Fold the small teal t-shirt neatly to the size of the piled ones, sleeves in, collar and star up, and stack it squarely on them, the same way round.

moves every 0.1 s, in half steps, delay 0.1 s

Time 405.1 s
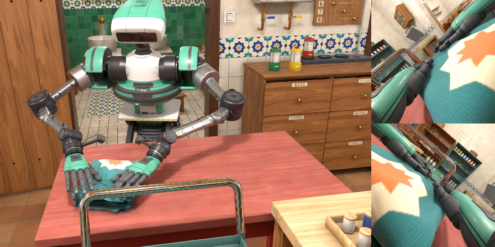C521 R423655503516592464536461415030t556604574i527644597m504654602r482645598l461621588e353614607 L460655500479592467550539577028t555396575i526359600m504347602r482355598l460377585e547609589

R500476502 L500474502
R502476502 L500474502
R500474502 L499474504
R501472506e492484499 L499474506e508484499
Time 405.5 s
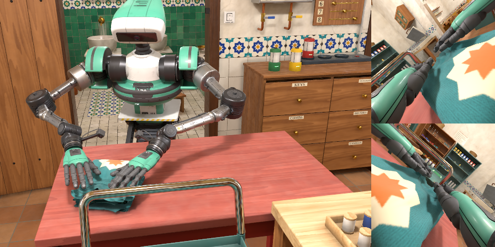C521 R423651503516592464536461415030t556604574i527644597m504654602r482645598l461621588e352612606 L460651500479592467550539577028t555396575i526359600m504347602r482355598l460377585e548608588

R502472512e488484502 L500472512e512484502
R501474520 L503474521e515488506
R500478524 L502478527e517494509
R503486531 L502484529e517496511
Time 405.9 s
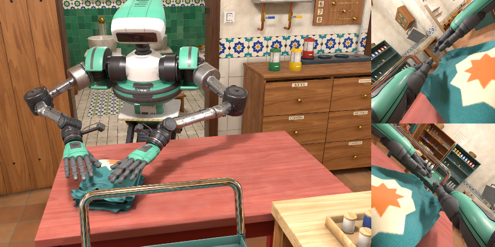C521 R423645506516592464536461415030t556604574i527644597m504654602r482645598l461621588e349609608 L460645503479592467550539577028t555396575i526359600m504347602r482355598l460377585e551605589

R503496533 L501494531e516500513
R503496533 L503498533e518502515
R501500535 L504502537e518504515
R502502537 L502500537e518504515
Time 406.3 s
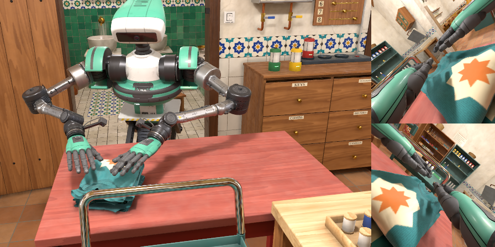C521 R423644513516592464536461415030t556604574i527644597m504654602r482645598l460621588e346609611 L461644510479592467550539577028t555396575i526359600m504347602r482355598l460377585e555605592

R503500535 L503498535e516502515
R503502533 L501500535e514502514
R503504531 L501506533e512504514
R504512529 L502512529e510506512
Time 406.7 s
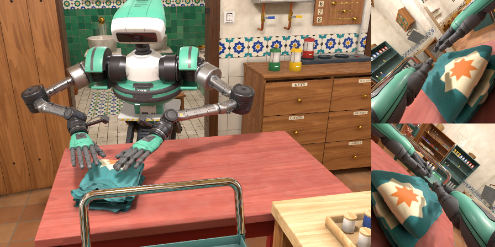C521 R424644520516592464536461415030t556604574i527644597m504654602r482645598l460621588e343610615 L461644517479592467550539577028t555396575i526359600m504347602r482355598l460377585e558606595

R502520525 L503520523e508510511
R501526518 L501528518e507512509
R500524510 L500526512
R501526506l500499500 L501526506
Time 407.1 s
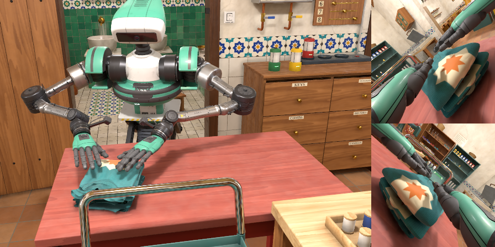C521 R425648525516592464536461415030t556604574i527644597m504654602r482645598l460621588e342612617 L462648521479592467550539577028t555396575i526359600m504347602r482355598l460377585e559608597

R500524502 L500524502
R502524502 L500524502
R500524502l499504495 L500522502
R500522502 L500522502
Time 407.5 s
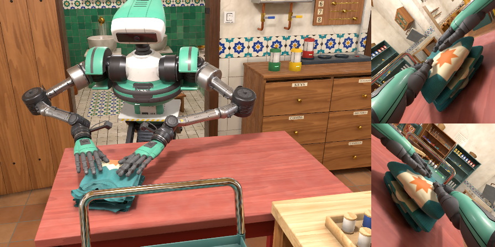C521 R425654525516592464536461415030t556604574i527644597m504654602r482645598l461618591e343614618 L462653522479592467550539577028t555396575i526359600m504347602r482355598l460377585e559611598

R500520500 L500520500
R500516500 L500516500
hold
Li501497496
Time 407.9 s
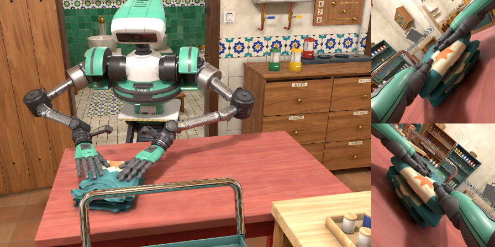C521 R425657525516592464536461415030t555604574i527644597m504654602r482645598l461620588e343615619 L462657522479592467550539577029t555396575i526359600m504347602r482355597l460377585e559612598

Li501497495
R500502500 Li501496494
Li500496494
Li500498495
Li500498495
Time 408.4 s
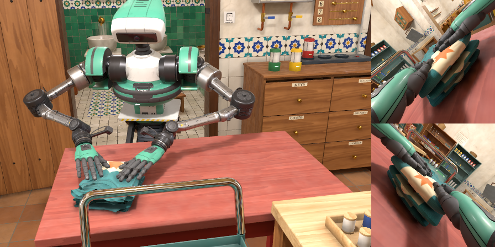C521 R425657525516592464536461416030t555604574i527644597m504654602r482645598l461621588e344616619 L462657522479592467550539577030t555396575i527357597m504347602r482355597l460377585e558612598

L500500500
Ri499499500 Li500500501
Li500500502
Lt501500500i500501503
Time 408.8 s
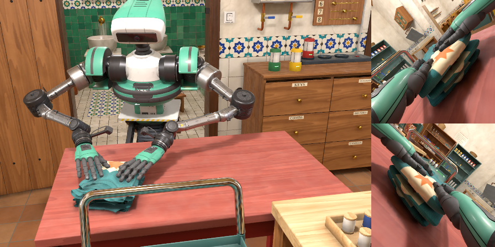C521 R425657525516592464536461416030t555604574i527644597m504654602r482645598l460621588e344616619 L462657522479592467550539577031t555396575i527355593m504346602r482355597l460377585e558612598

Li500502502
Ri500500501
Lt501500500
hold
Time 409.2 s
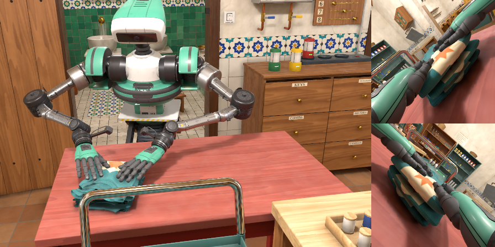C521 R425657525516592464536461416030t555604574i526644596m504654602r482645598l460621588e344616619 L462657522479592467550539577030t556396574i527357597m504346602r482355597l460377585e558612598

Lt499500500
Ri501499501 Lt497499500
Rt499500500 Lt496499500
Lt499499500
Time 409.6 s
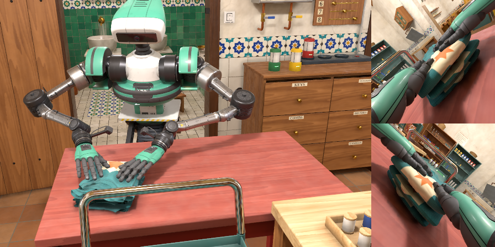C521 R425657525516592464536461416030t555604574i527643597m504654602r482645598l460621588e344616619 L462657522479592467550539577030t555396574i527357596m504346602r482355597l460377585e558612598

Rt498501500
Rt498501500
Rt497501500
Ri500500499
hold
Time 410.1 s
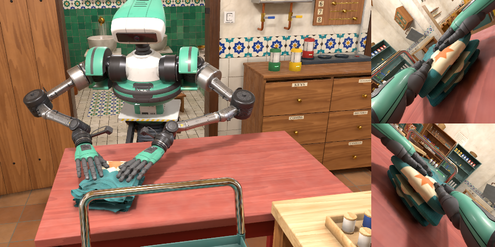C521 R425657525516592464536461416028t552605574i527643597m504654602r482645598l460621588e344616619 L462657522479592467550539577029t555396574i527357596m504346602r482355597l460377585e558612598

R500498500 L500498500
R500490500 L500492500
R500482500i500500501 L500484500
R500478502t501500501l500499500 L500478500
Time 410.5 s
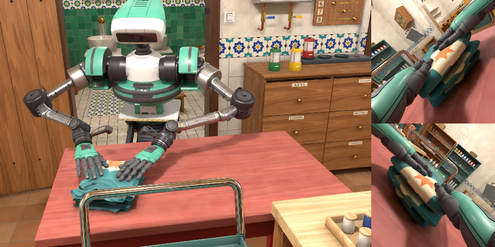C521 R425656525516592464536461415028t552605574i527643596m504654602r482645598l460621588e343615618 L462656522479592467550539577029t555396574i527357596m504347602r482355597l460377585e559612598

R500476502t503499500 L500476502
R500476502t503499500 L500476502
R502476502l499504495 L500476502
R501476504 L501476504
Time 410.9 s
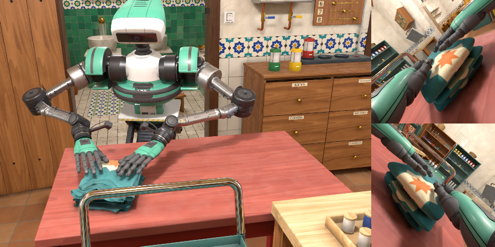C521 R425652526516592464536461415029t554604574i527643597m504654602r482645598l461618591e343614618 L462651522479592467550539577029t555396574i527357597m504347602r482355597l460377585e559610598

R501474506t501500500 L501476506
R502474512 L502474512
R501476520 L501474520
R500482524e489486508 L502482525e511486508
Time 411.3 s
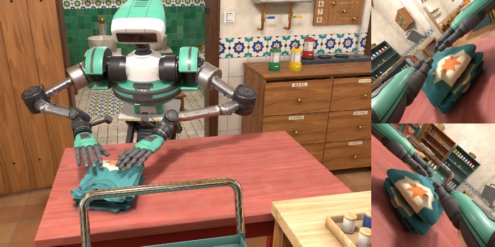C521 R425646528516592464536461415029t556604574i527643597m504654602r482645598l460620588e341611619 L462646525479592467550539577029t555396574i527357597m504347602r482355597l460377585e561608599

R502488529t501500500 L502488529
R503496531 L503496531
R503500533t499500500 L503500533
R503500535t497501500 L501500535
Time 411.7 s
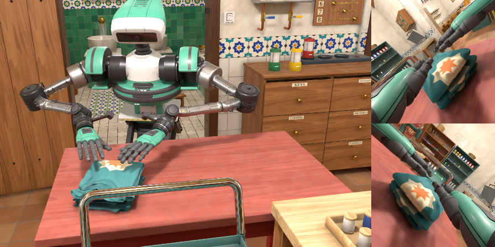C521 R425645533516592464536461415030t557604574i527643597m504654602r482645598l460620588e340610621 L463645530479592467550539577029t555396574i527357597m504347602r482355597l460377585e563606600

R503500535 L501498535
R503500533t499500500 L503500535
R503502531 L503502531
R502508529 L502508527
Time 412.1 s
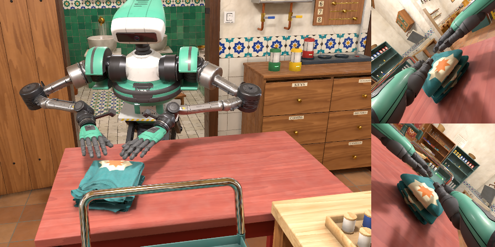C521 R426645541516592464536461416029t555604574i527643597m504654602r482645598l460621588e337610625 L463644538479592467550539577029t555396574i527357597m504347602r482355597l460377585e566607604

R502514525 L500516524
R501522520 L501522520
R500526516 L501526516
R500528510 L502528512
